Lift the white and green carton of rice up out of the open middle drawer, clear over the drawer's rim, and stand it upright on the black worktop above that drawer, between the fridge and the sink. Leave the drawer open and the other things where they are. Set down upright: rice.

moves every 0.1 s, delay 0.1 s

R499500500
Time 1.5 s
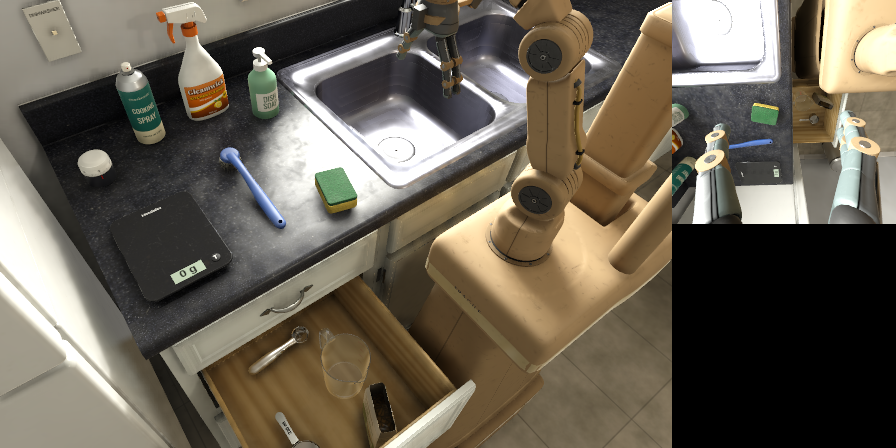C550 R542611425500600500558500418106t500437622i510562623m490562623e576582396

R498506494500498500500t500502501i500498501m500498501
R497517485500495500500t500508503i500494502m500494502
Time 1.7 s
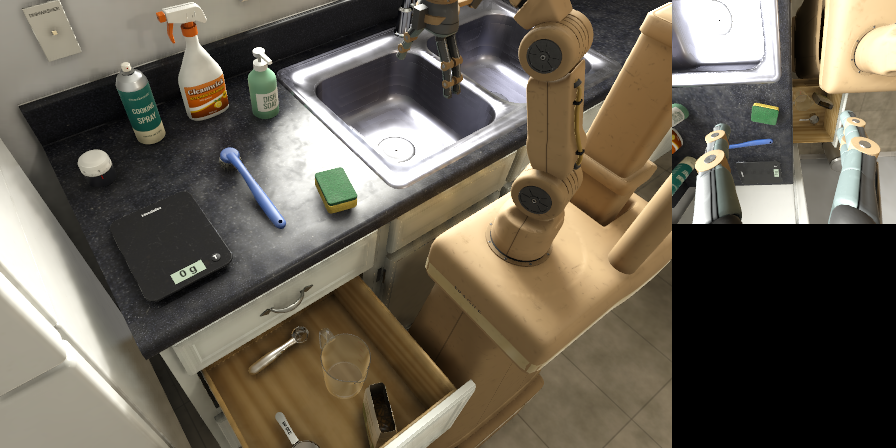C550 R542611425500600500558500419106t500437622i510562623m490562623e576582396

R496527475499487501500t500503500i500499500m500499500
R495534468498479502500t500512504i500491503m500491503
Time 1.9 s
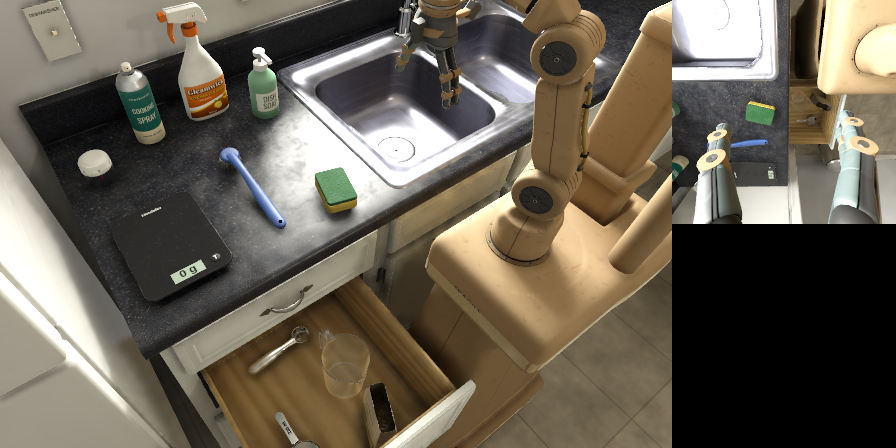C550 R541616421500600500563500422105t500440624i510560624m490560624e579581393

R495538465497473503500t500498498i500501499m500501499
R495539464496470503500t500501500i500499500m500499500
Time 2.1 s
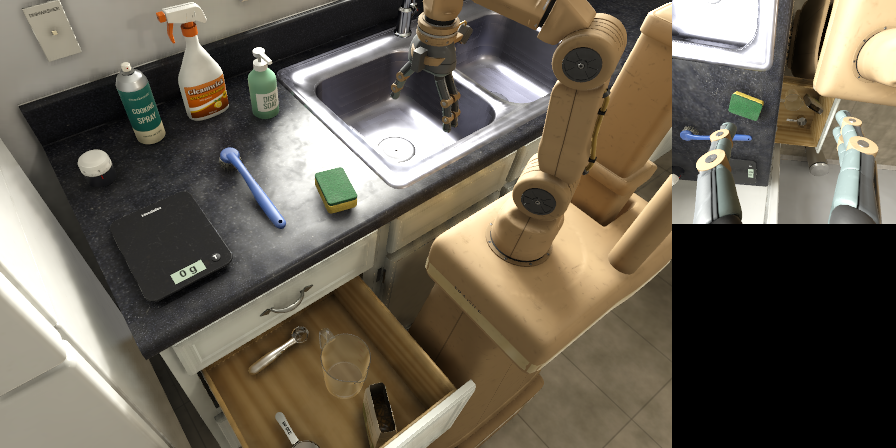C550 R540624413498600498576500435098t500444625i510557625m490557625e584580389

R495539465496470502500t500508501i500494501m500494501
R494539465496470501500t500498498i500501498m500501498
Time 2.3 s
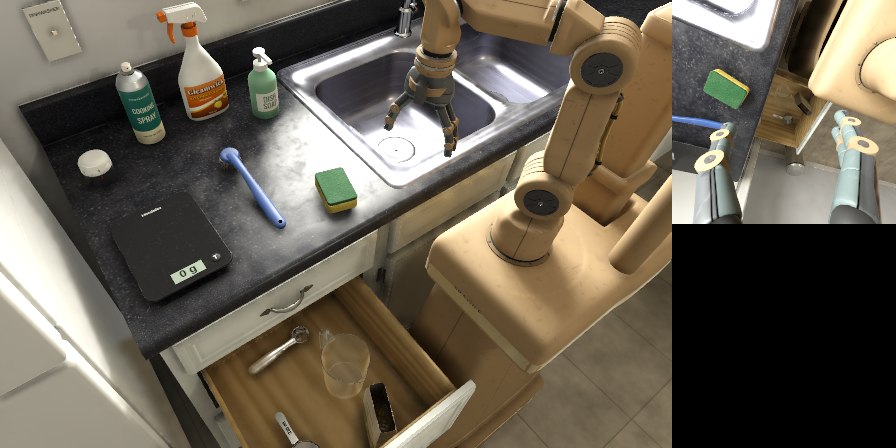C550 R540633405497600495589500454100t500443624i510558625m490558625e588580386

R494540465495470501500t500500498i500499498m500499498
R494540465495469501500t500499497i500501498m500501498
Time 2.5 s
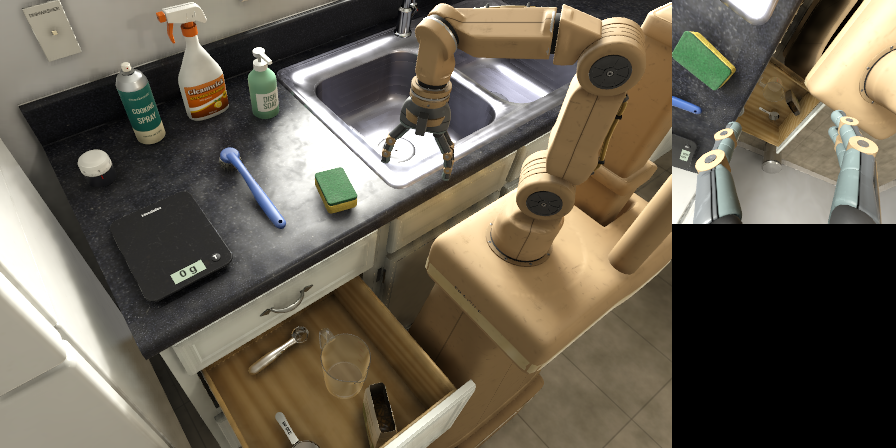C550 R539641397498600491597500475094t500446624i510555625m490555625e589580385

R494539465496471501500i500498499m500498499
R494539465496474500500t500504500i500496500m500496500
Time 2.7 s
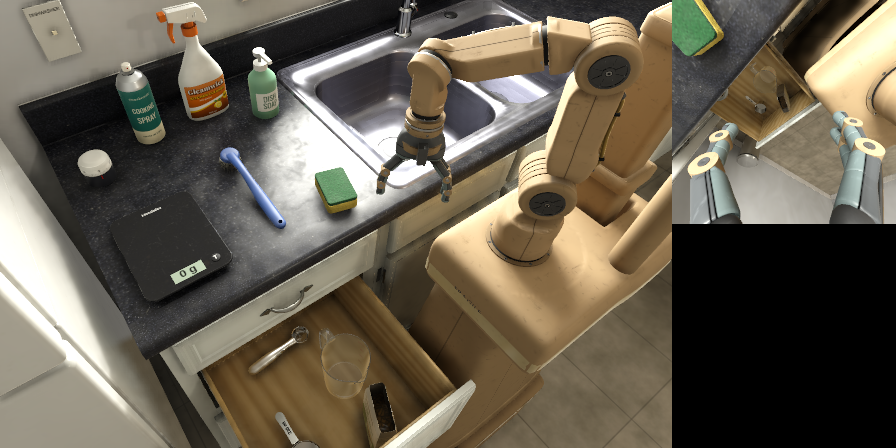C550 R538650389500599488600500497095t500446622i510555623m490555623e588580385

R495540465497481500500t500504500i500495500m500495500
R495540465498490500500i500495500m500495500
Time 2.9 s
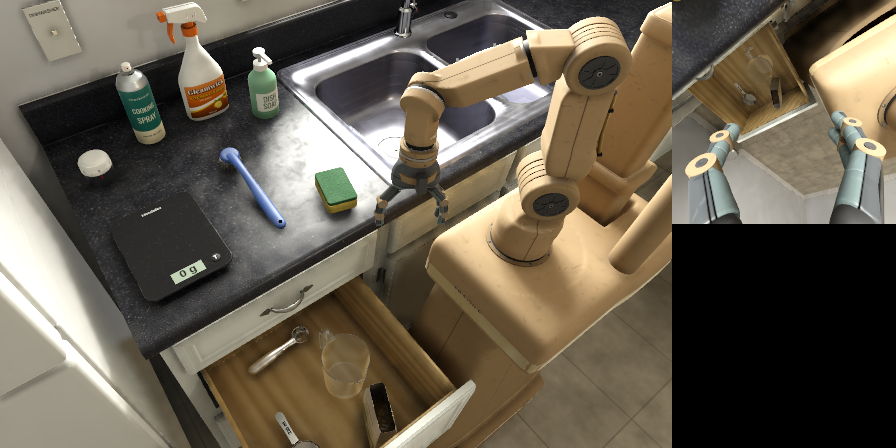C550 R537659382503599486599500515091t500447622i510553623m490553623e584580386

R494539465i500496500m500496500
R494540465t500502500i500495500m500495500
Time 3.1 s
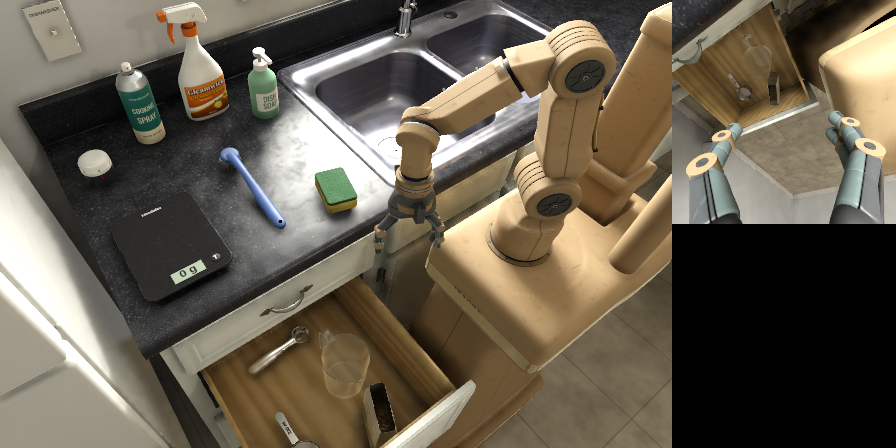C550 R536668374504599485598499520086t500450622i510550623m490550623e579581385

R495541465t500507500i500495500m500495500
R495541465t500503500i500495500m500495500
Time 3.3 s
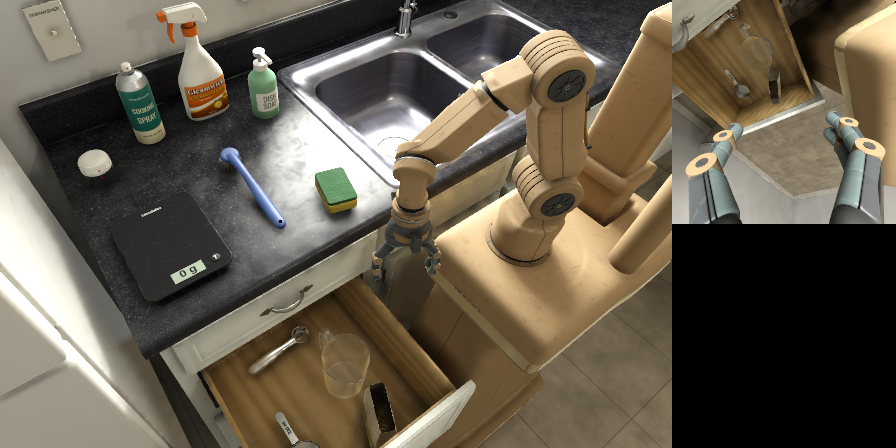C550 R535676366504599485598499520082t500451622i510547623m490547623e572582382

R494541466t500507500i500495500m500495500
R494542467t500507500i500495500m500495500
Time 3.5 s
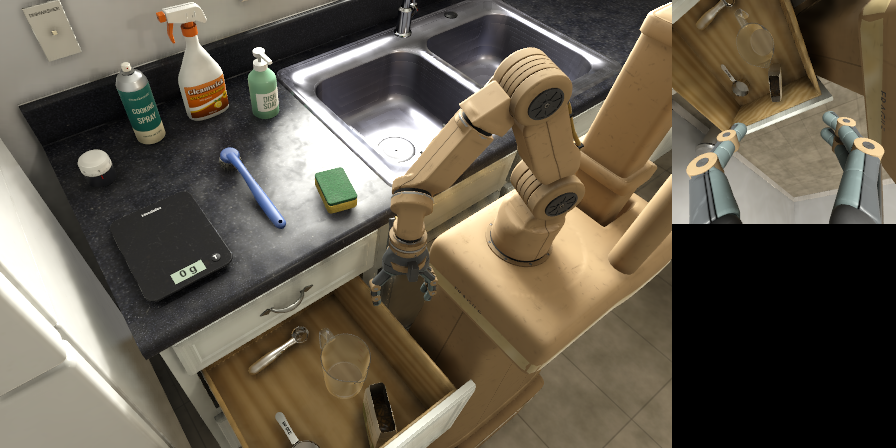C550 R534685358504599485598499520076t500454622i510545623m490545623e565586378

R495543469t500508500i500495500m500495500
R495544470t500501500i500495500m500495500
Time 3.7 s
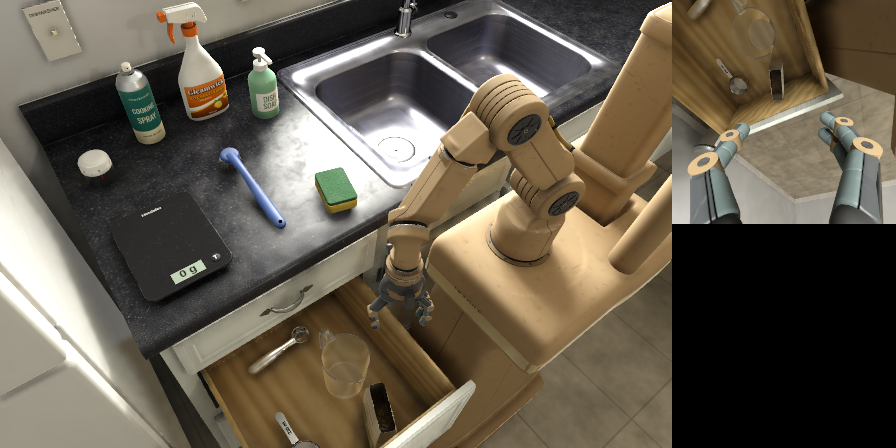C550 R534695351504599485598499520069t500458622i510542623m490542623e558591372

R495545471t500499500i500496500m500496500
R495546473t500500499
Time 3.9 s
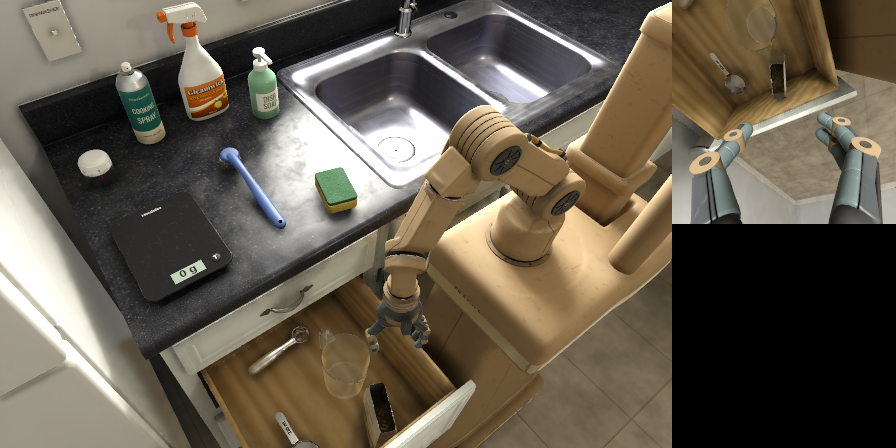C550 R533704344504599485598499520065t500460623i510539623m490539623e552598365

R495548477t500502500
R496550481i500497500m500497500
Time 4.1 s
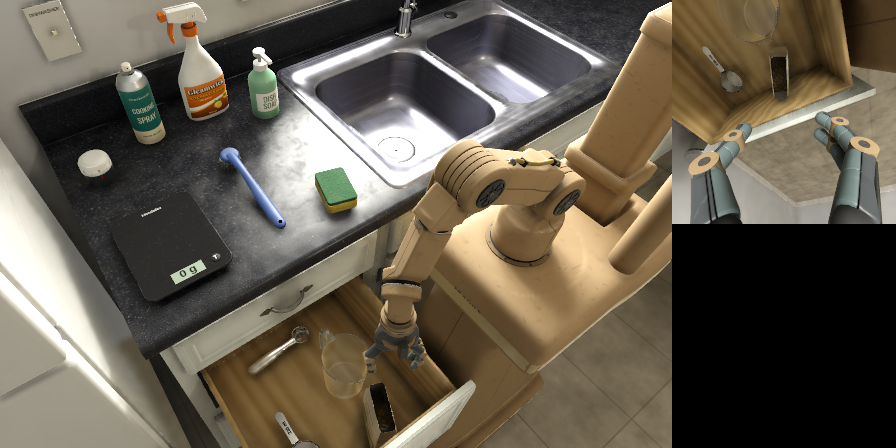C550 R532715339504599485598499520064t500460622i510538623m490538623e548607359

R497551488t500510499i500490499m500490499
R497550494t500501500i500499500m500499500
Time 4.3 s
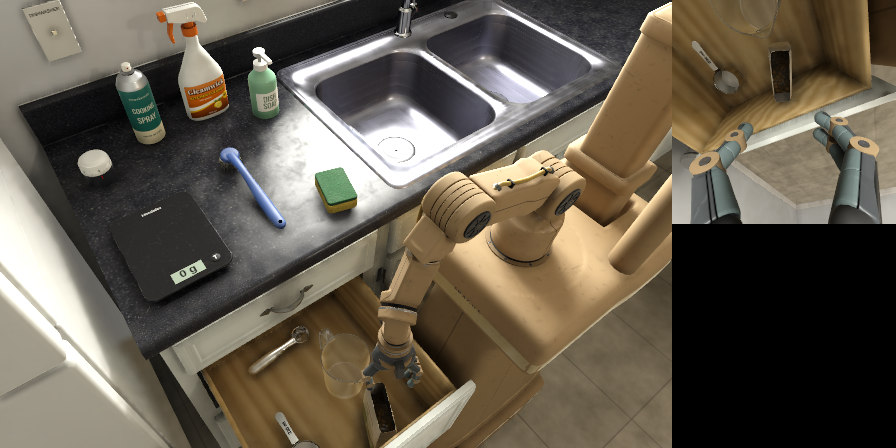C550 R532726335504599485598499520061t500461622i510536623m490536623e545617355

R497543498t500506500i500497500m500497500
R498532499t500497500i500505500m500505500
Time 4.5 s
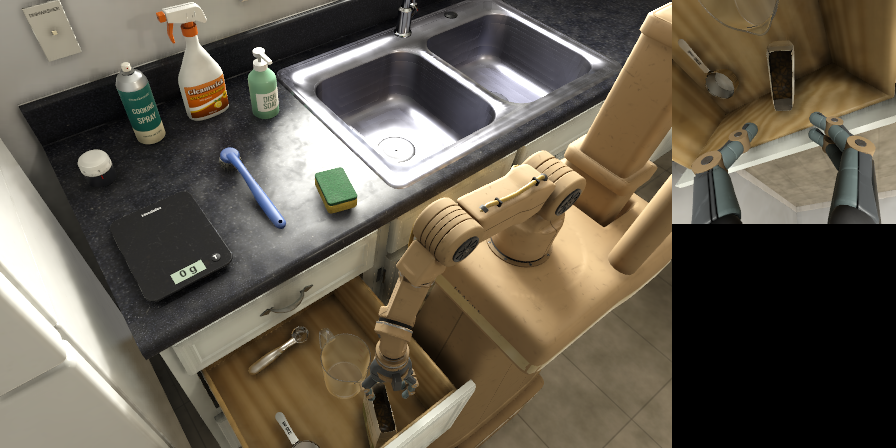C550 R532736334504599485598499520053t500465622i510533623m490533623e543627353

R499519500
R499507500
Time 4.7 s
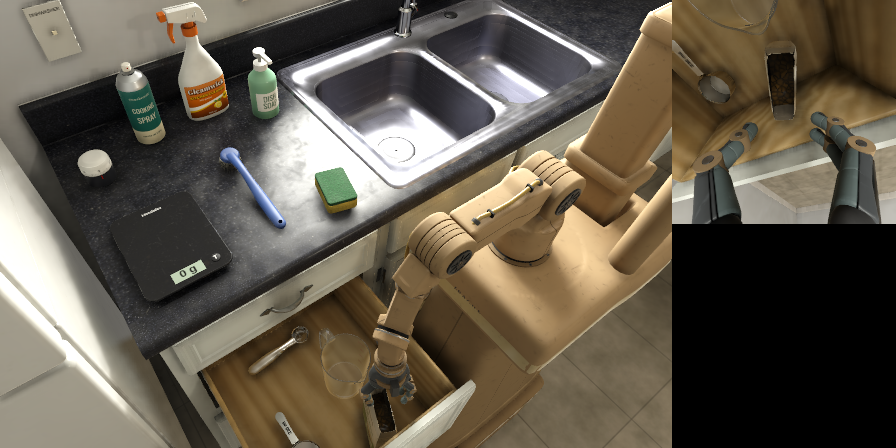C550 R532742334504599485598500520055t500465622i510534623m490534623e542635352

Rt500498500
hold
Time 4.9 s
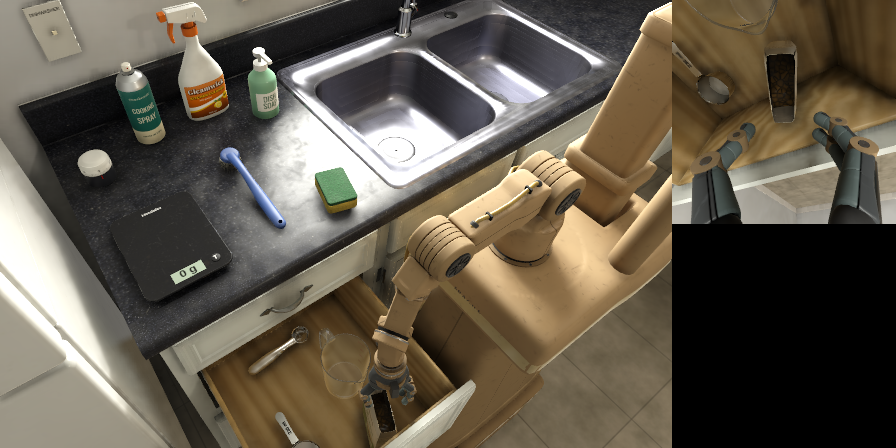C550 R532743334503599485598500520059t500463622i510537623m490537623e542636352

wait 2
R499500501
R498500501
hold
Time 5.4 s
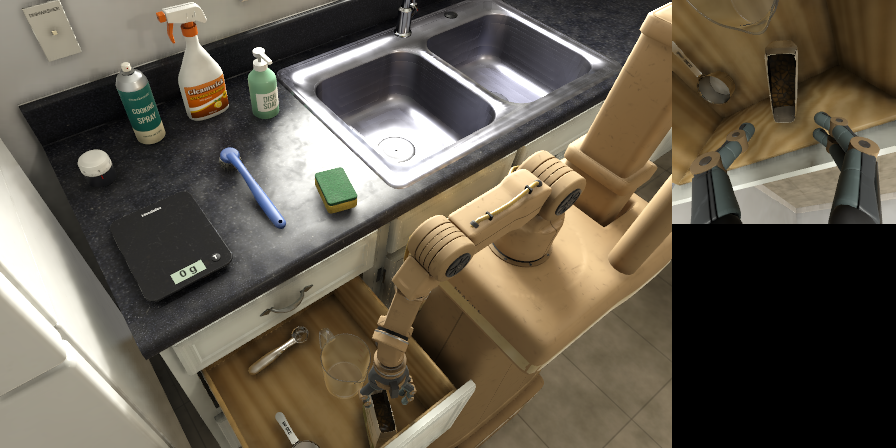C550 R531743334503599484598500520060t500462622i510537623m490537623e542636352

hold
R499502501
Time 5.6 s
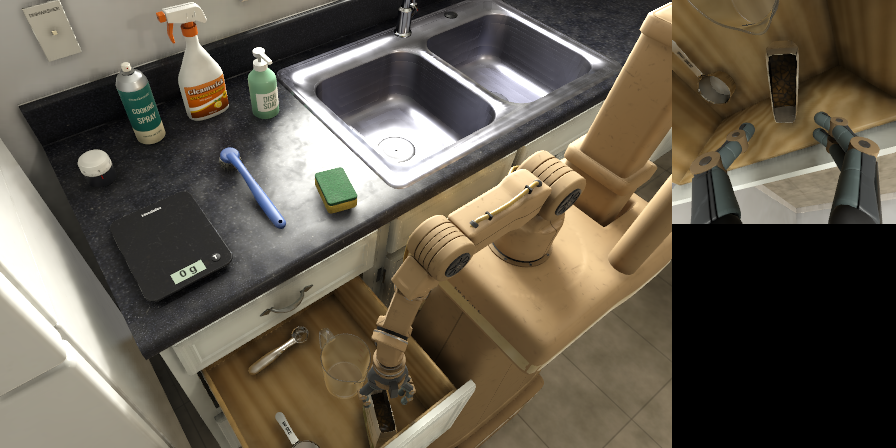C550 R531743334503599484598500520060t500462622i510537623m490537623e542636352

R499513503
R499525505
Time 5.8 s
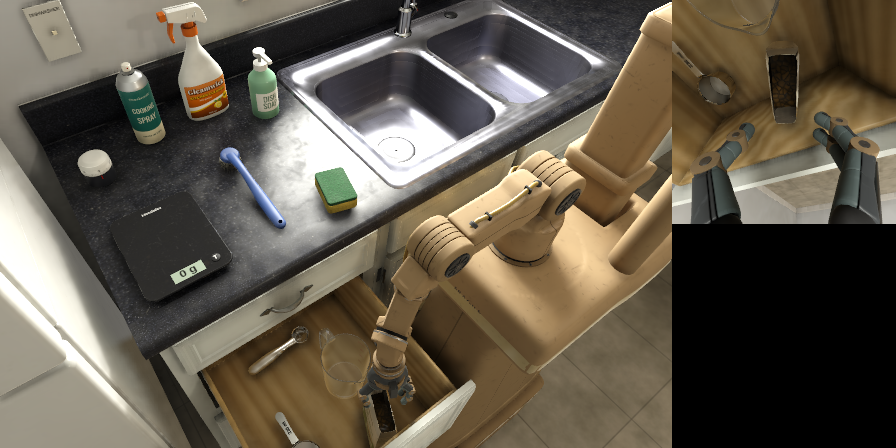C550 R531744335503599484598500520060t500462622i510537623m490537623e542637352

R499530505
R499530504
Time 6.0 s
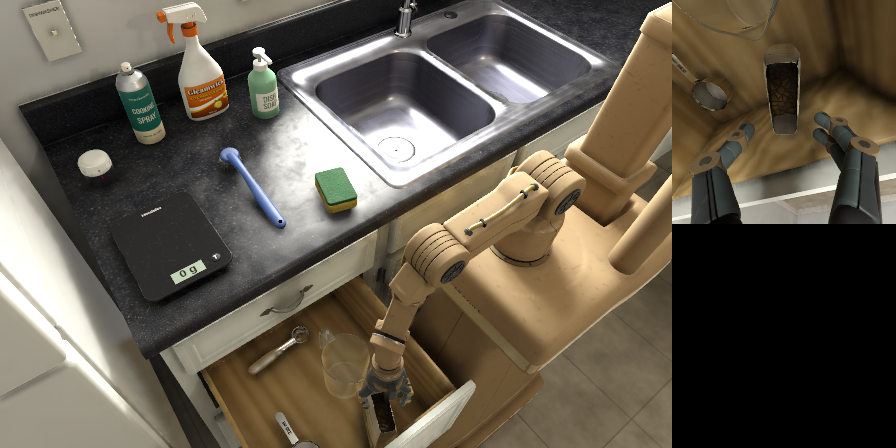C550 R531751336503599484598500520060t500462622i510537623m490537623e542642353

R499529502
R499527500t500503500i500497500m500497500
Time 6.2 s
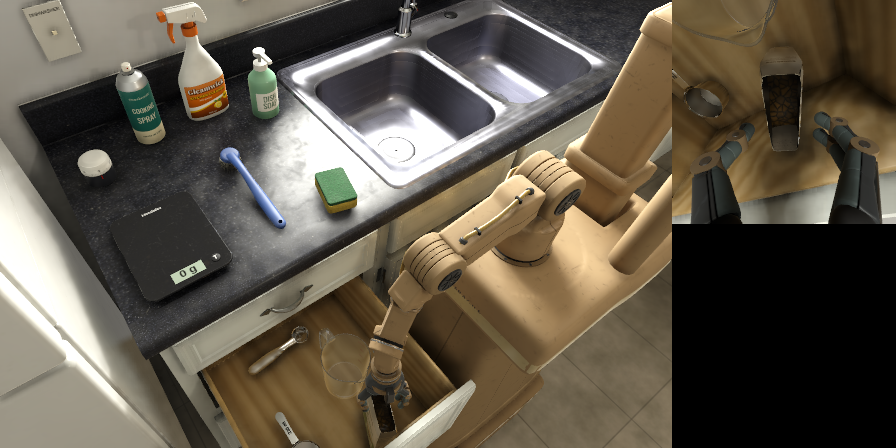C550 R531757336504599484598500520060t500462622i510537623m490537623e542649354

R499525500
R499521500t500508500i500494500m500494500
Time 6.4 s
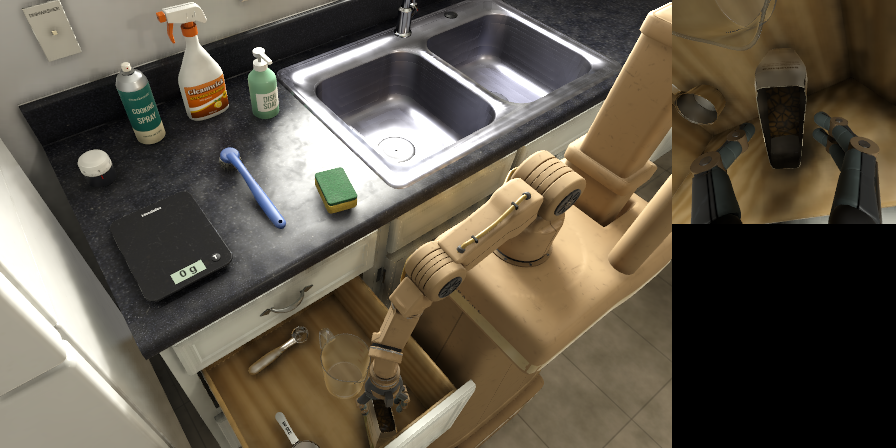C550 R531763336504599485598500520058t500463622i510536623m490536623e544656355

R499513501t500502500i500499500m500499500
Rt500507499i500494500m500494500
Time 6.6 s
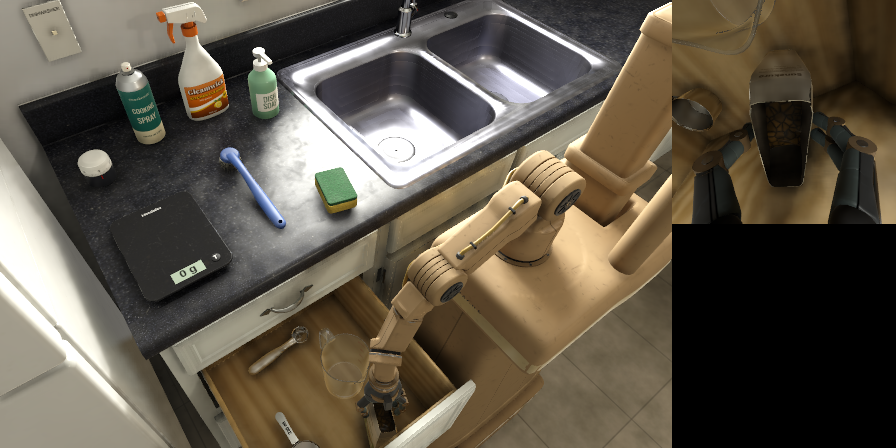C550 R531767336504599485598500520052t500467622i510533623m490533623e546661356

R499500500t500498500i500501500m500501500
Rt500502500i500497500m500497500
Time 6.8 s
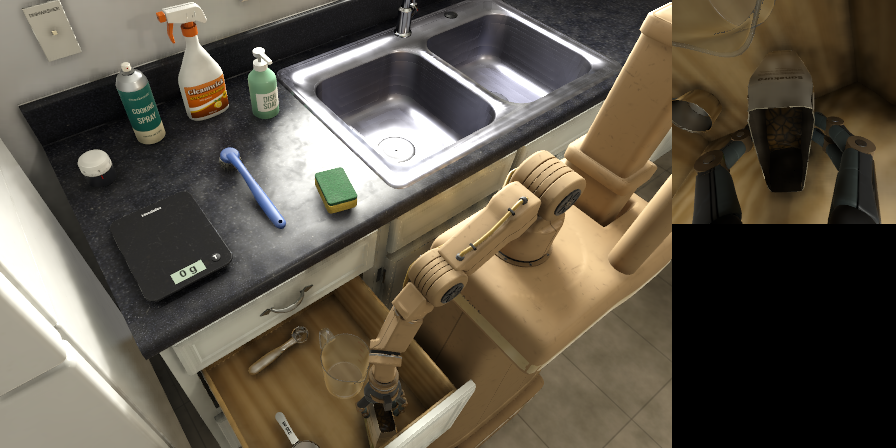C550 R531768336503599484598500520048t500469622i510532623m490532623e546663357

Rt500500501i500495500m500495500
Rt500500501i500495500m500495500
Rt500499500i500495500m500495500
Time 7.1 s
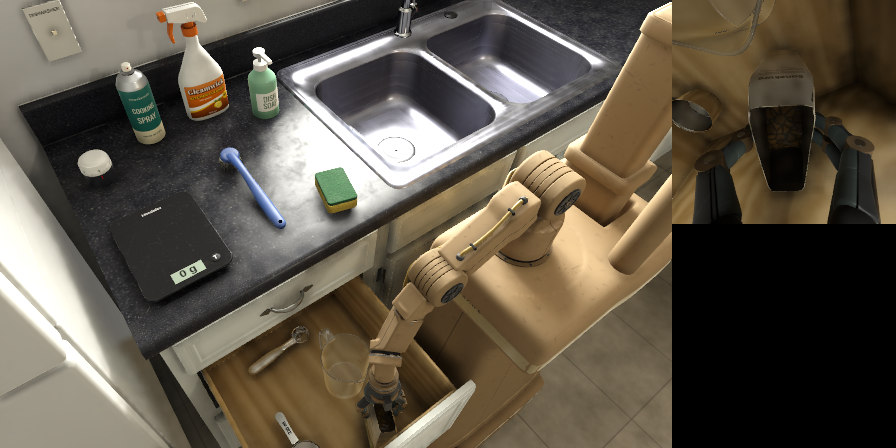C550 R531768336503599484598500520047t500469622i510530623m490530623e546663357

Rt500504499i500499500m500499500
Rt500511498i500495499m500496499
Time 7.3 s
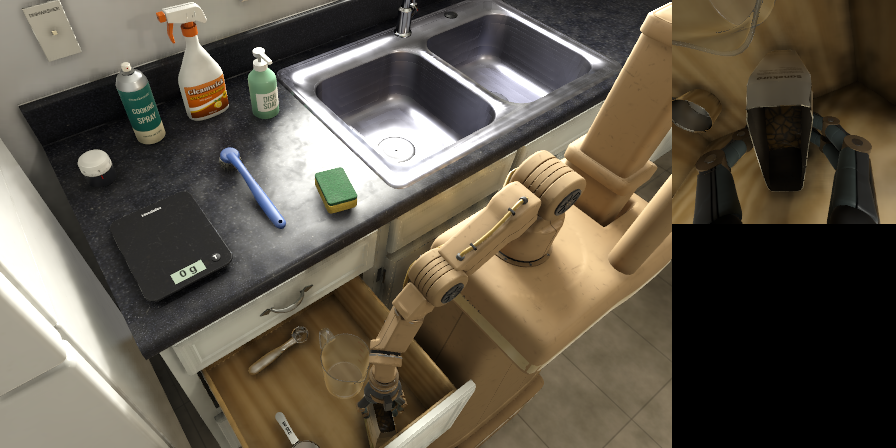C550 R531768336503599484598500520046t500468623i510528623m490528623e546663357

Rt500516496i500492498m500492498
Ri500490498m500490498
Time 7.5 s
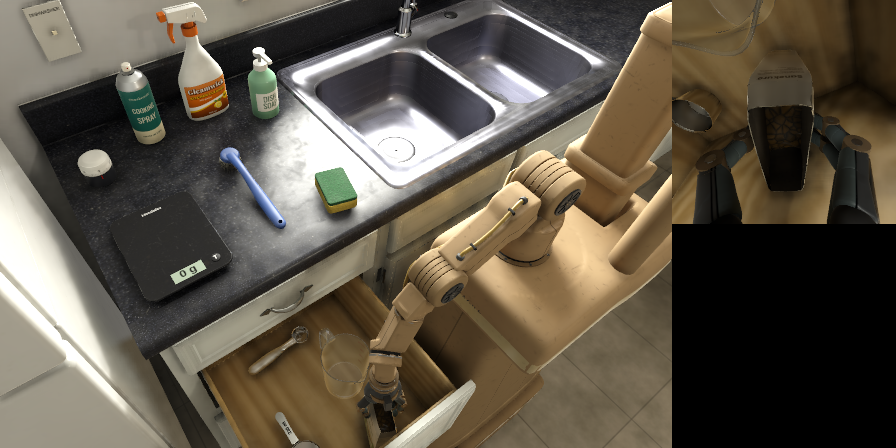C550 R531768336503599484598500520043t500471622i510529623m490529623e546663357

Rt500514497i500488498m500488498
R500497501
R499494501
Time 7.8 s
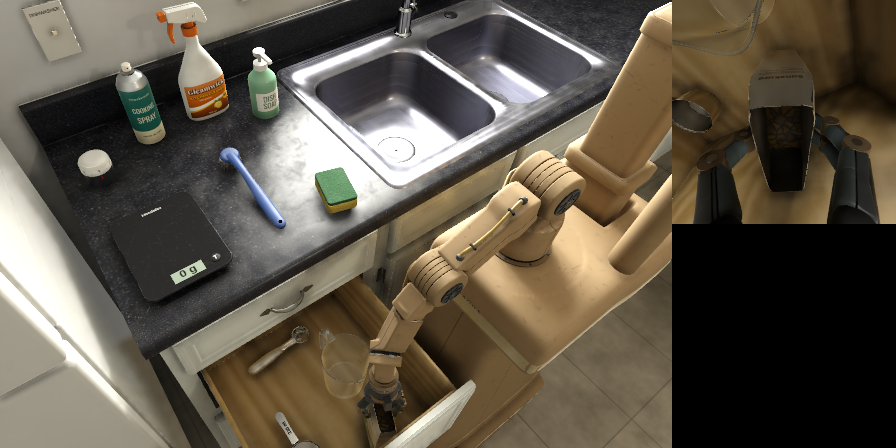C550 R531768336503599484598500520042t500471622i510528623m490528623e546663357

R498491502t500514497
R498489502
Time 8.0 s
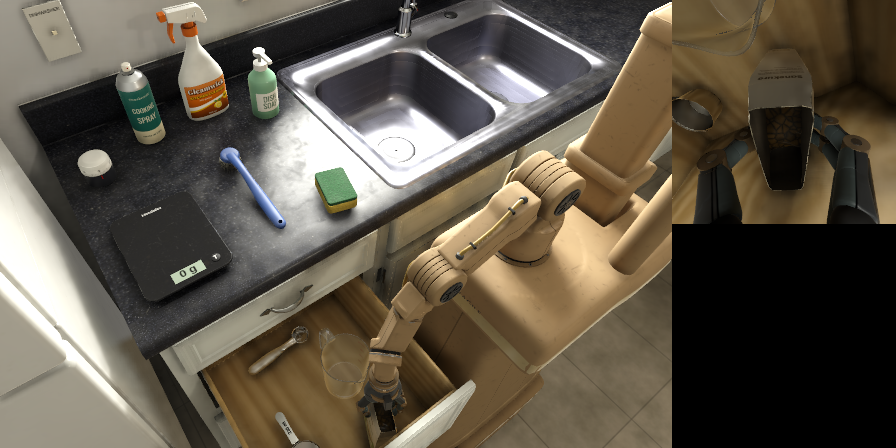C550 R531767336503599485598500520042t500471622i510528623m490528623e546662356

R499490502
hold
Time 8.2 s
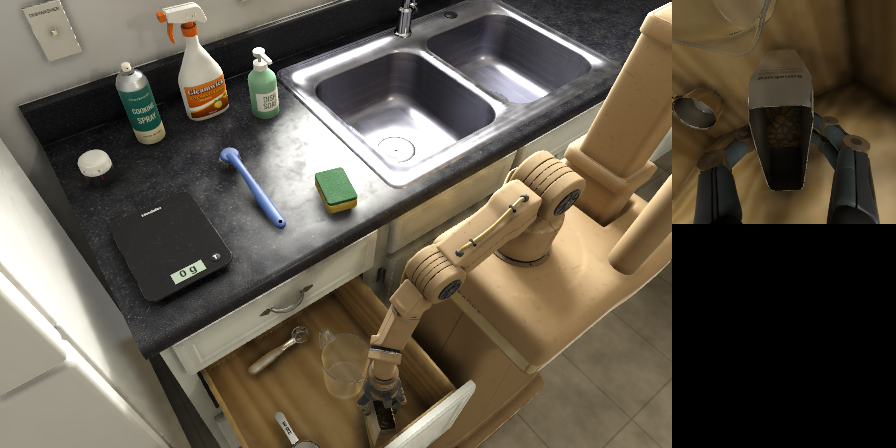C550 R531764337503599484598500520042t500471622i510528623m490528623e545659356

hold
hold
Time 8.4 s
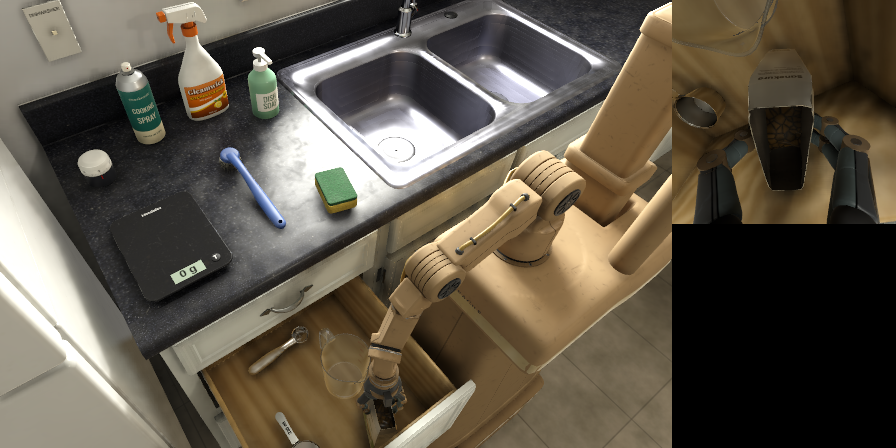C550 R531764337503599484598500520042t500471622i510528623m490528623e544658356

hold
hold
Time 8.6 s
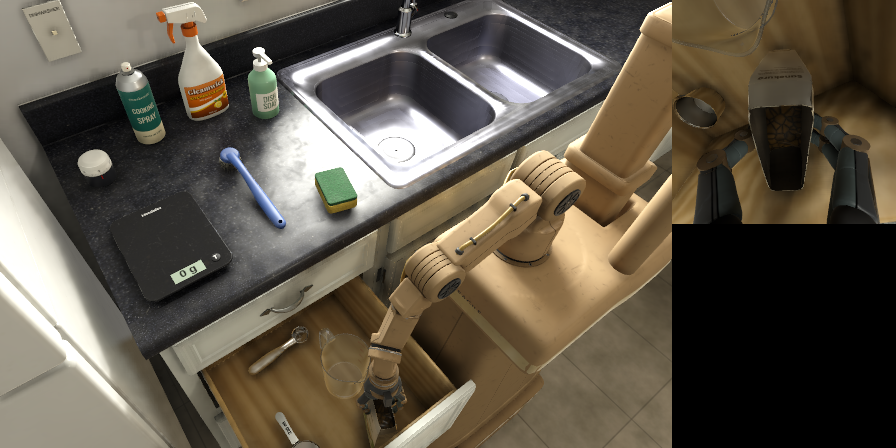C550 R531764337503599485598500520042t500471622i510528623m490528623e544658356

R499495501e500495500
R499488501e500488500
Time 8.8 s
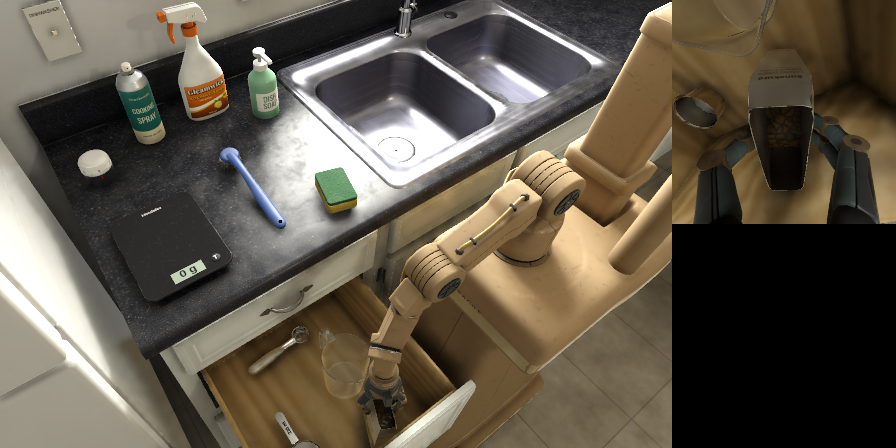C550 R531764337503599485598500520042t500471622i510528623m490528623e544658356

R499480500e500480499
R500474500e499474499
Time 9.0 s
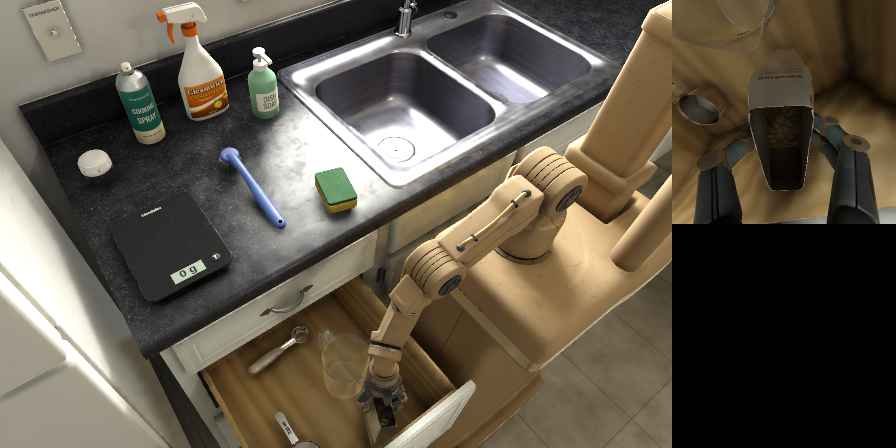C550 R531761337503599485598500520042t500471622i510528623m490528623e544656356

R500472501e498471498
R500475501e498475499
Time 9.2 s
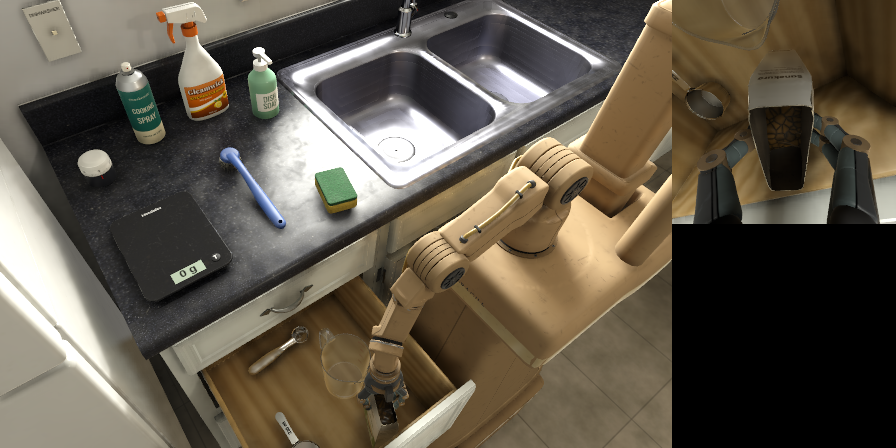C550 R531755337503599485598500520042t500471622i510528623m490528623e544650356

R499479501e500479500
R499479501e500479500
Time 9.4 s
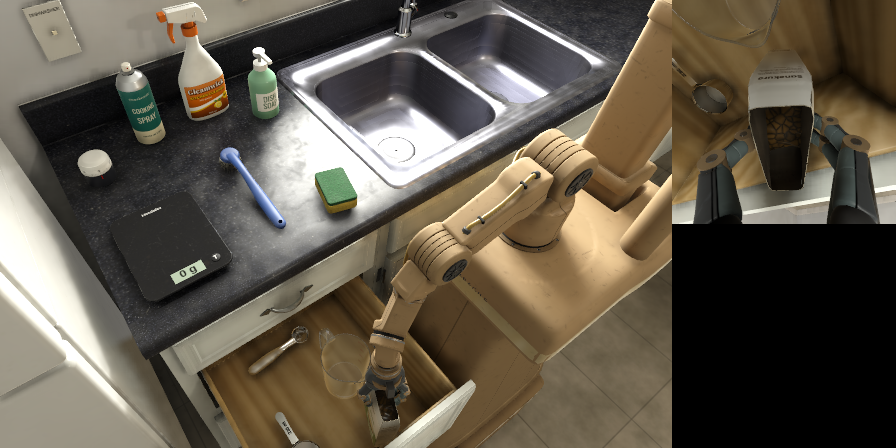C550 R531750337503599485598500520042t500471622i510528623m490528623e544645356

R500478501e500478499
R500478501e500479499
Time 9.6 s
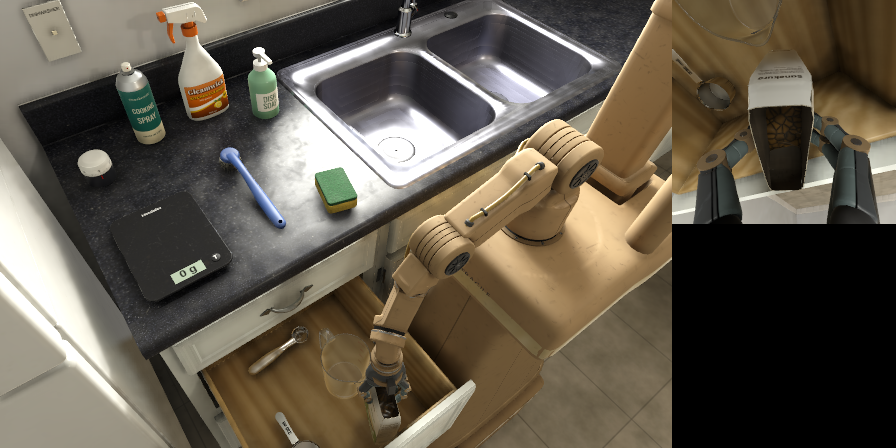C550 R531745337503599485598500520042t500471622i510528623m490528623e544640356

R499478500e500478500
R499480500e500481500
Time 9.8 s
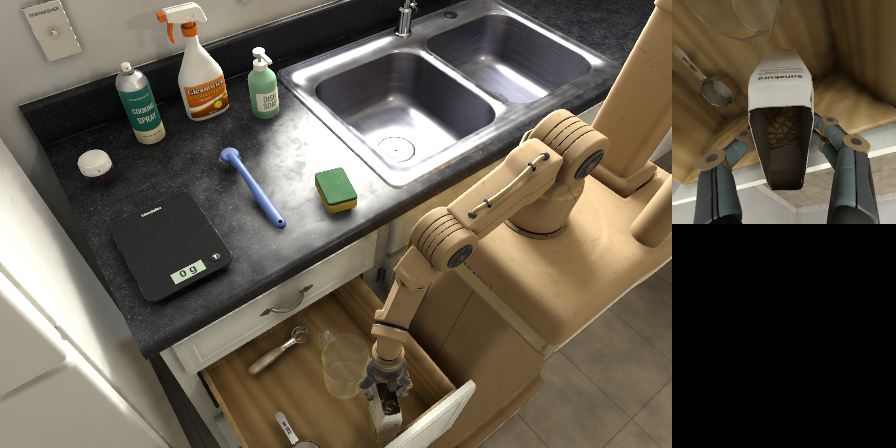C550 R531741337503599485598500520042t500471622i510528623m490528623e544636356

R499486501e502487501
R500493501
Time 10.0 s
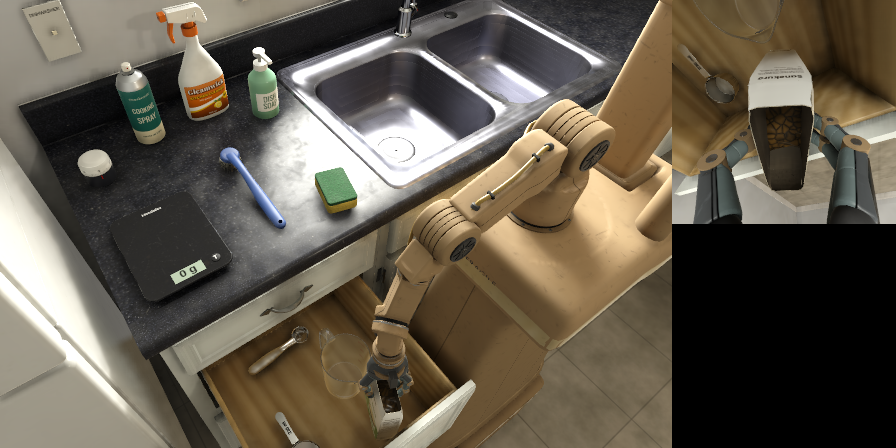C550 R531737337503599485598500520042t500471622i510528623m490528623e544631356

hold
hold
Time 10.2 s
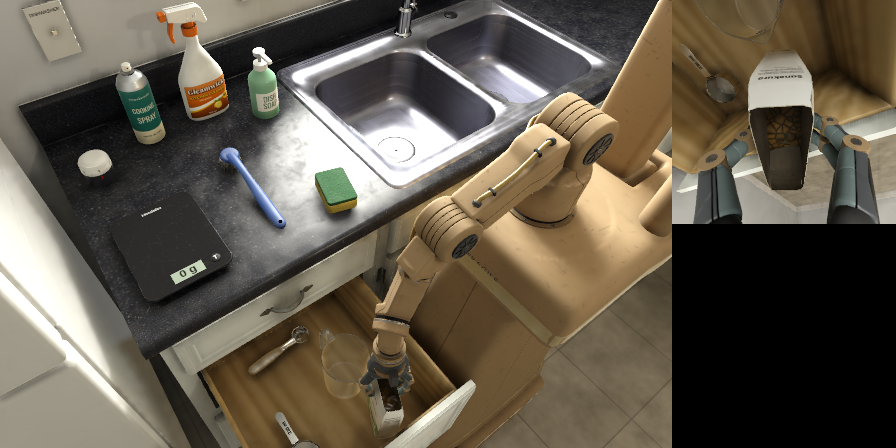C550 R531736337503599485598500520042t500471622i510528623m490528623e544630356

hold
hold
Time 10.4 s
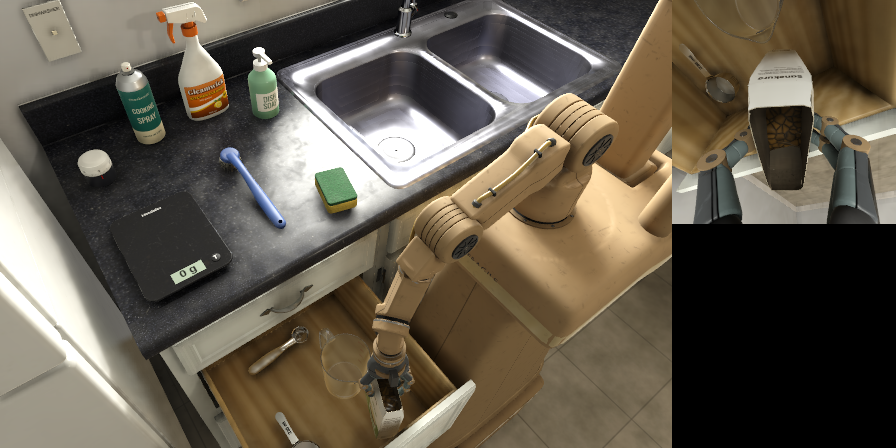C550 R531736337503599485598500520042t500471622i510528623m490528623e544630356

R499483501
R499466501
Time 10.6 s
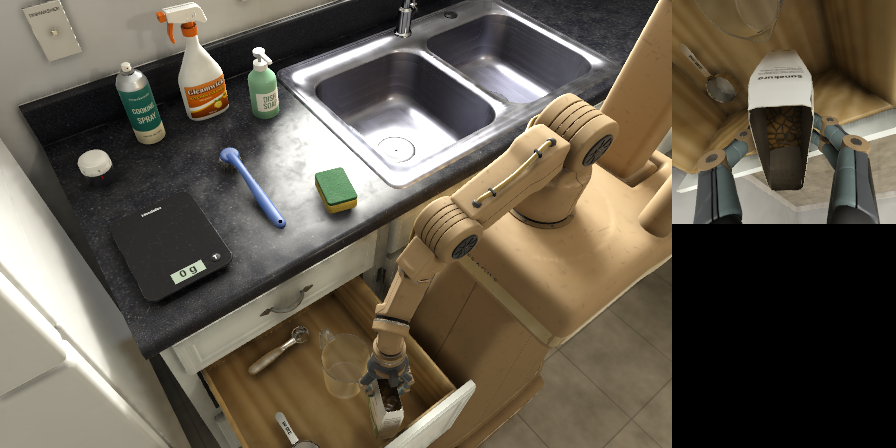C550 R531736337503599485598500520042t500471622i510528623m490528623e544630356

R497454504
R496447508
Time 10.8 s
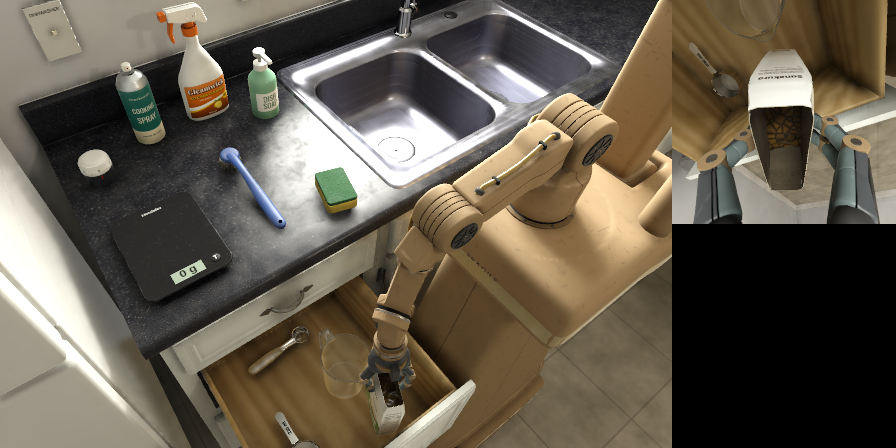C550 R530727337503599485598500520042t500471622i510528623m490528623e542623355

R494444513500499500500
R492446517500498500500
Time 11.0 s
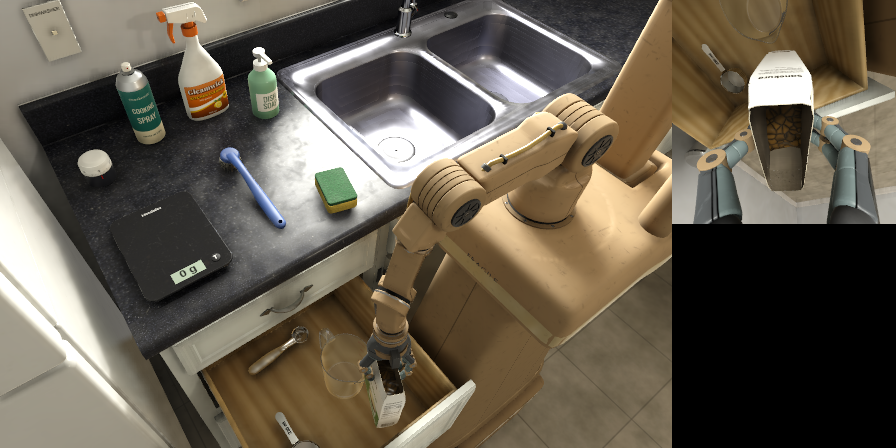C550 R529715339503599484598500520042t500471622i510528623m490528623e540611355

R490448520500498499500
R489449522500498499500
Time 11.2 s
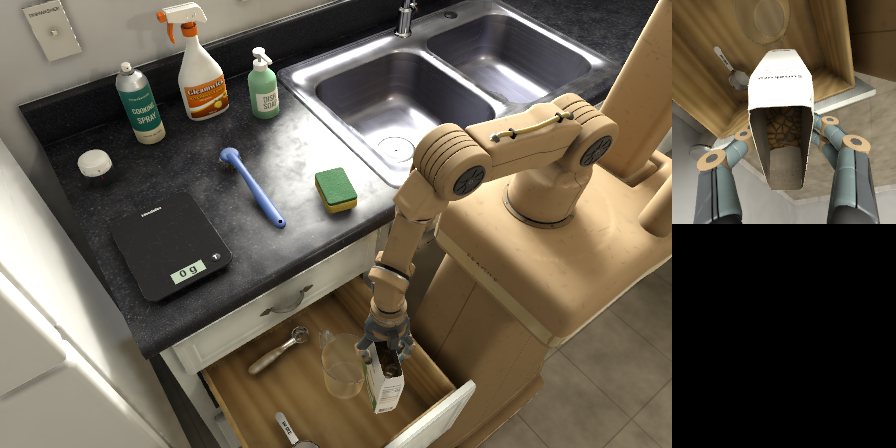C550 R527704343503599484598501522042t500471622i510528623m490528623e540599358

R488450524500497500500
R487450525501497500500
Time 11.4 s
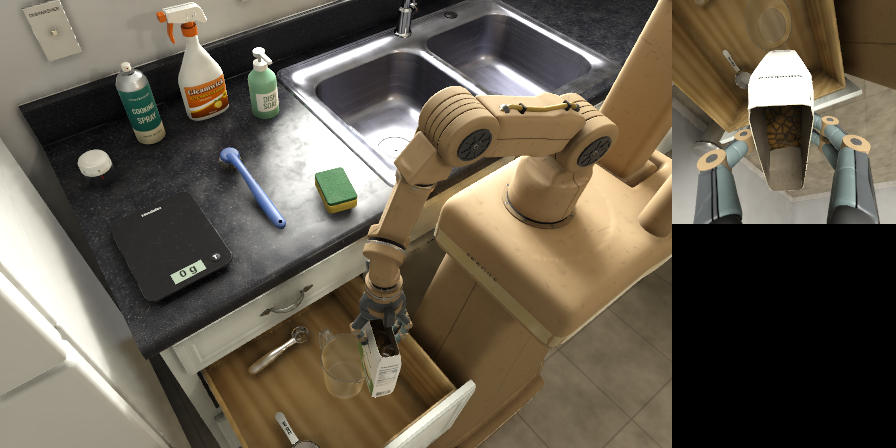C550 R525693347504599484597500523042t500471622i510528623m490528623e540590363

R487450525501498500500
R487450524501498500500
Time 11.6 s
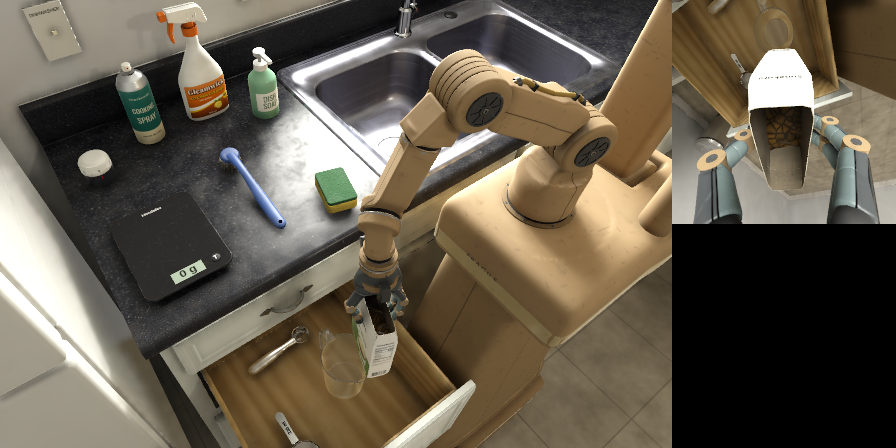C550 R522682353504599484597501525042t500471622i510528623m490528623e543581368

R486450524500497499500
R485450525500497499500
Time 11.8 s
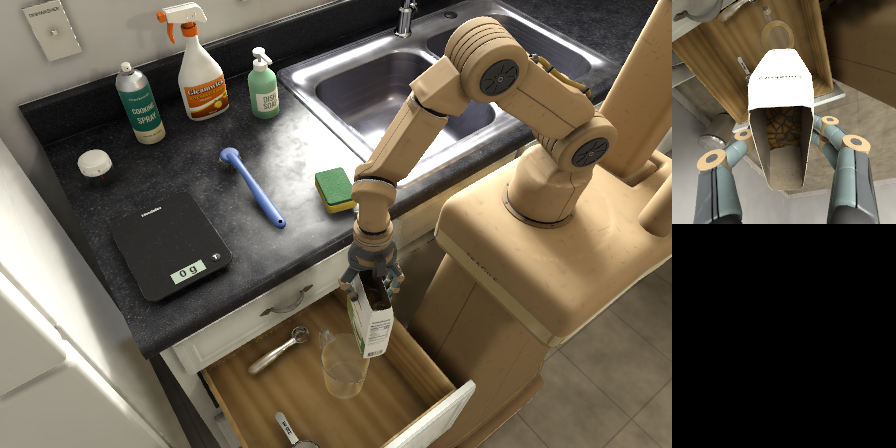C550 R519671357504599484596501527042t500471622i510528623m490528623e546574373

R484452528501498500500
R483454530501498500500
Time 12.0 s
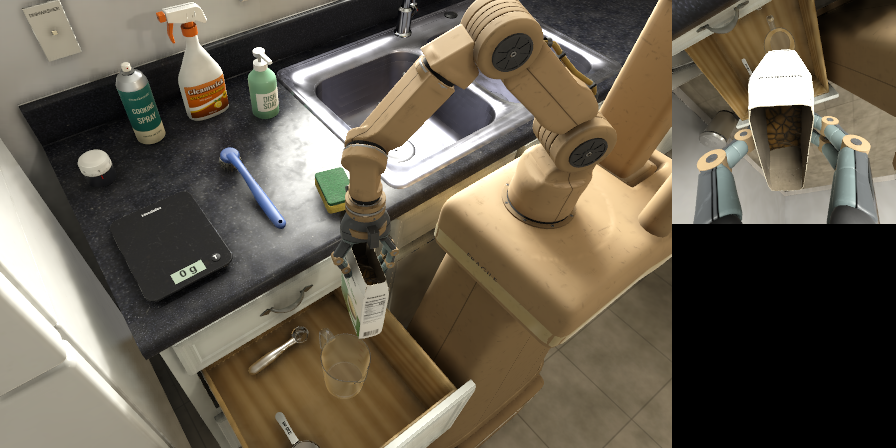C550 R516661363505599484596500529042t500471622i510528623m490528623e550569377

R481458534501498500500
R479462537501498500500
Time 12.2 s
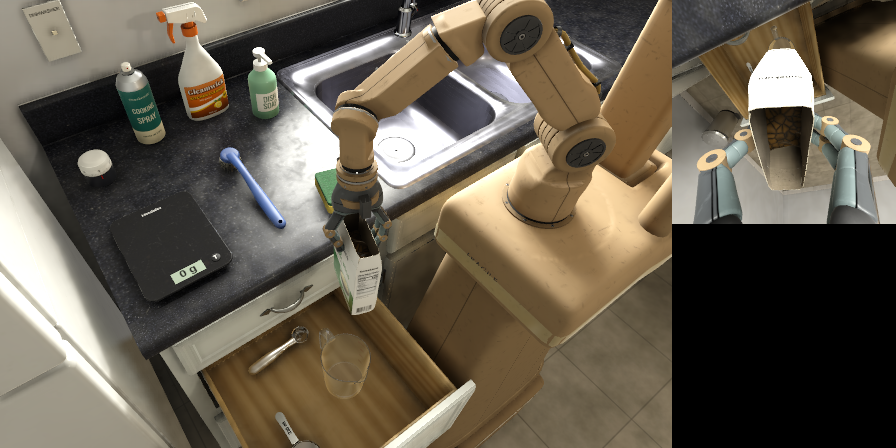C550 R512651369505599484595500530042t500471622i510528623m490528623e553565381

R477468542501497500500
R475475545
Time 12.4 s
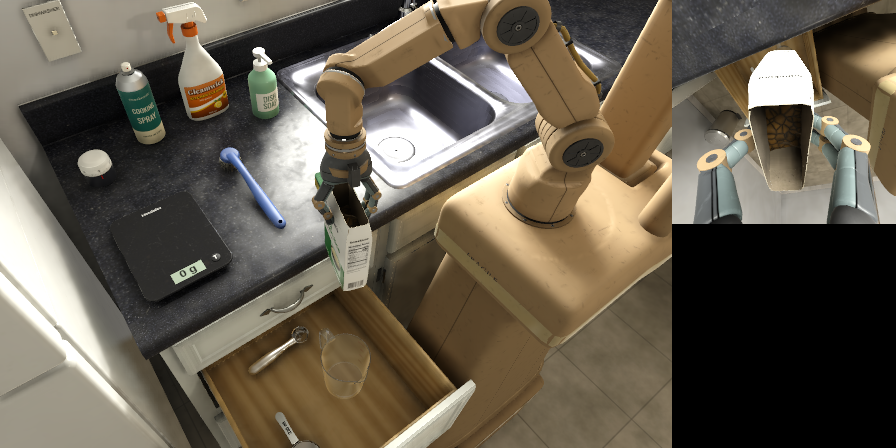C550 R508643377505599485595500532042t500471622i510528623m490528623e554565385

R473483547500498500500
R472492549
